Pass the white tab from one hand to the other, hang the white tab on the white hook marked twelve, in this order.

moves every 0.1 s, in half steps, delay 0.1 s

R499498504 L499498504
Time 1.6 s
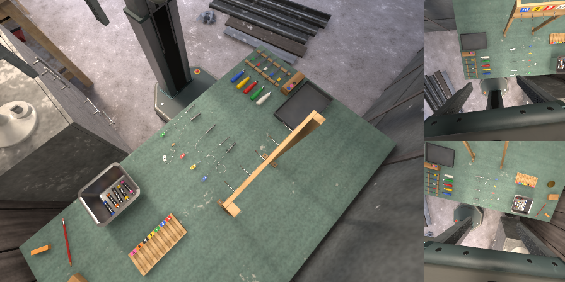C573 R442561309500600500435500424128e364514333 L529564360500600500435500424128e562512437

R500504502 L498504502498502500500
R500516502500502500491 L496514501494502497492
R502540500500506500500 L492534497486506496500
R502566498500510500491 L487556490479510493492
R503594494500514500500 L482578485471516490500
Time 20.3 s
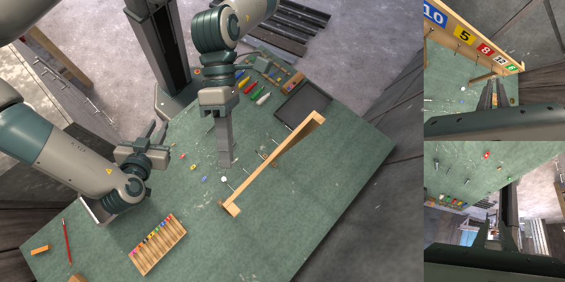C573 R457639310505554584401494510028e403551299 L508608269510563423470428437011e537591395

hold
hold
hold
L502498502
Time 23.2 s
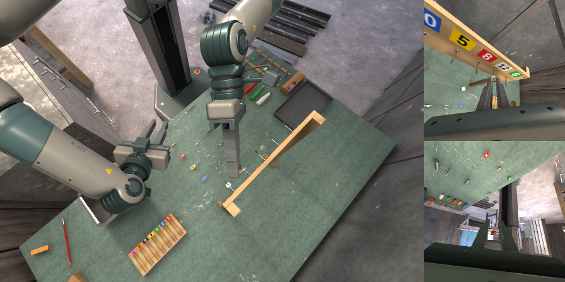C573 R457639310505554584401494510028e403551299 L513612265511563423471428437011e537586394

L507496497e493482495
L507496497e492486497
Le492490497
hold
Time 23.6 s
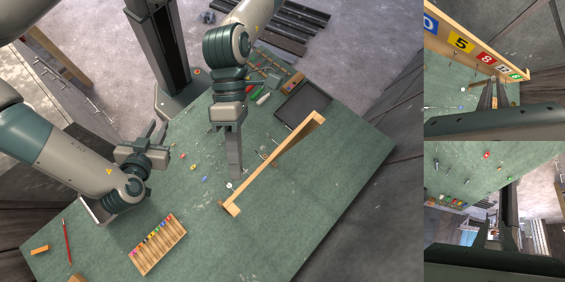C573 R457639310505554584401494510028e403551299 L514612263511563423471428437011e537584394

hold
L501498504
hold
hold
hold
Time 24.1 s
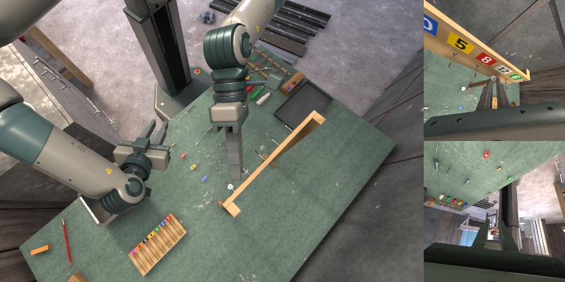C573 R457639310505554584401494510028e403551299 L514612263511563423471428437011e537584394

L499496504500500500510
L499498504500500500504
L499498506
hold
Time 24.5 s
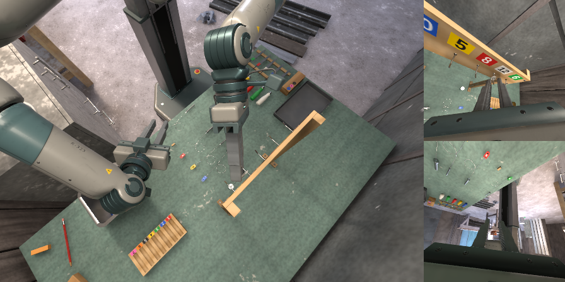C573 R457639310505554584401494510028e403551299 L514612263511564424471429436015e537584394

L499498506500500500506
L501500506
hold
hold
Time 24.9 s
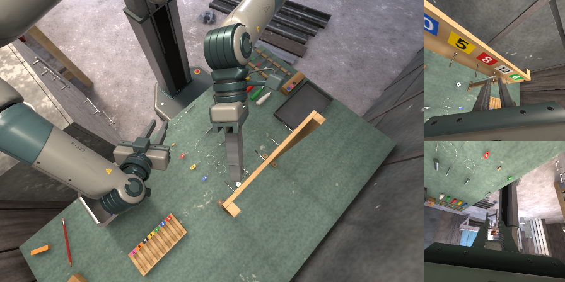C573 R457639310505554584401494510028e403551299 L514612264511564424471429436021e537584394

L499498506500500500504
L499498506
L499498506500500500503
hold
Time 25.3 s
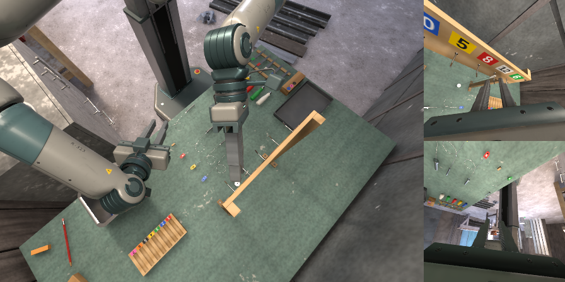C573 R457639310505554584401494510028e403551299 L514612264511564424471429436028e537584394

L501498506
L496496512
L491494521
L483488530
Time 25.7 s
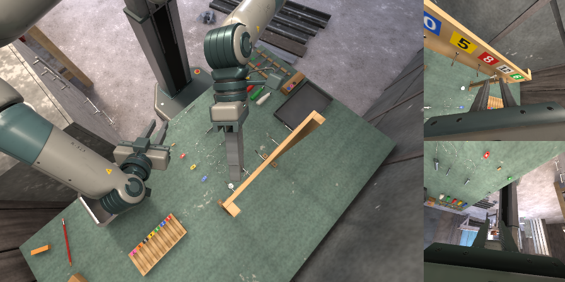C573 R457639310505554584401494510028e403551299 L514612265511564424471429436028e538584395

L478484539500500500503
L472480548
L465478557500500500506e525500512
L460476567e528498514
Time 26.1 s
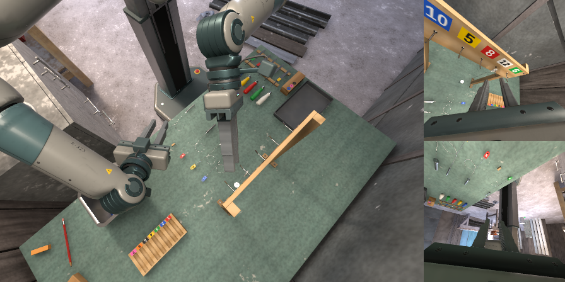C573 R457639310505554584401494510028e403551299 L510610271511564424471429436035e542585397

L454472576500500500504e526494512
L454472578e525492512
L456472574
L465478559
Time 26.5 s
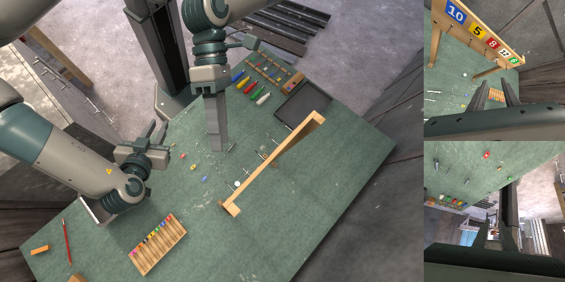C573 R457639310505554584401494510028e403551299 L503606283511563423471428437039e547584399

L475482545
L484488526
hold
hold
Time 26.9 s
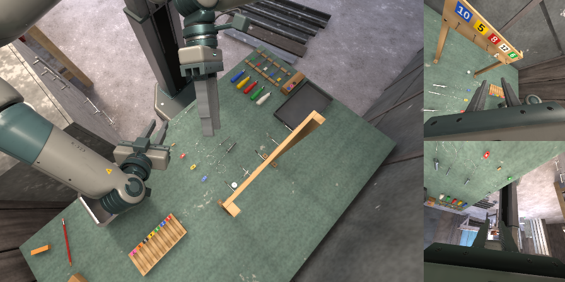C573 R457639310505554584401494510028e403551299 L500604288511564424471429436039e548584400

hold
hold
hold
hold
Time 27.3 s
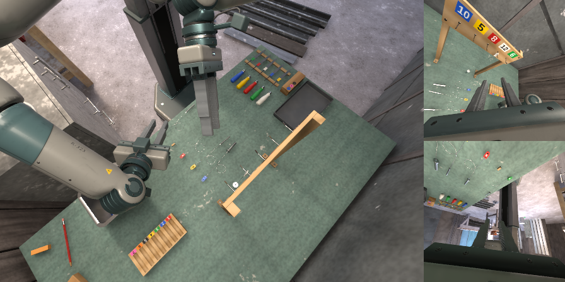C573 R457639310505554584401494510028e403551299 L499604288511564424471429436039e548584400

L499498504
hold
hold
hold
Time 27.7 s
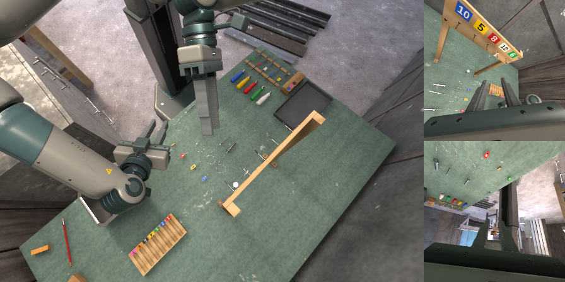C573 R457639310505554584401494510028e403551299 L499604288511564424471429436039e548584400

hold
hold
hold
hold
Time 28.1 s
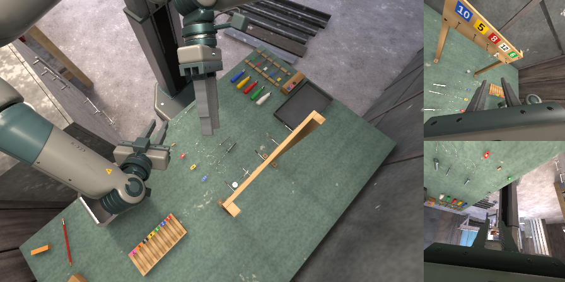C573 R457639310505554584401494510028e403551299 L499604288511564424471429436039e548584400

hold
hold
hold
hold
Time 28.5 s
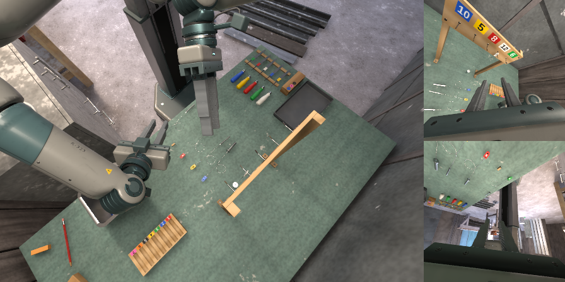C573 R457639310505554584401494510028e403551299 L499604288511564424471429436039e548584400

hold
hold
hold
hold
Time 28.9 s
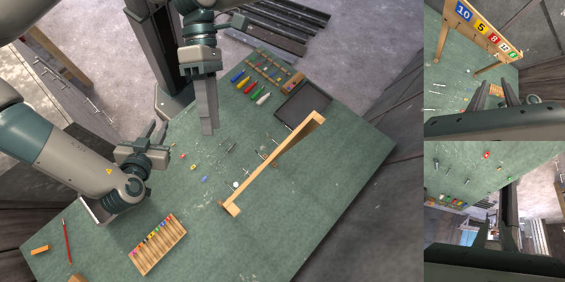C573 R457639310505554584401494510028e403551299 L499604288511564424471429436039e548584400

hold
hold
hold
hold
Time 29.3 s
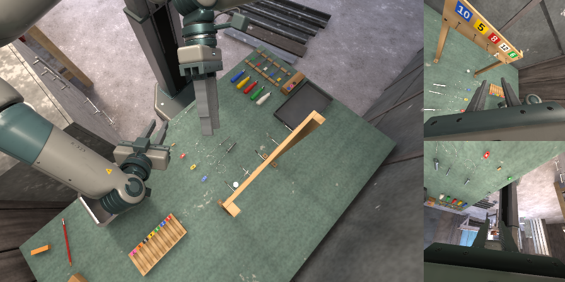C573 R457639310505554584401494510028e403551299 L499604288511564424471429436039e548584400

done
